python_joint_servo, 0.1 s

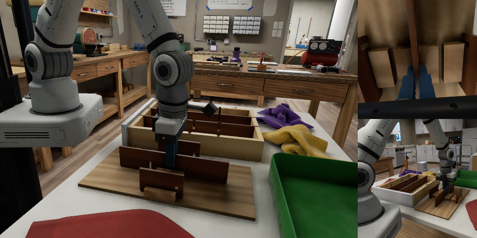R joints 37 33 115 0 32 -19, 439 -278 50, 0 0 -100, -31 -95 0, 5. Torso joints 480. Camera 411 -771 345, 8 93 -35, 100 -8 3
arm.servo_j([0.646, 0.581, 2.010, 0.005, 0.557, -0.334])
arm.gripper.move(0.005)
torso.move(0.480)

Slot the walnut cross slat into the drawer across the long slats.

arm.servo_j([0.646, 0.568, 2.010, 0.005, 0.570, -0.334])
arm.gripper.move(0.000)
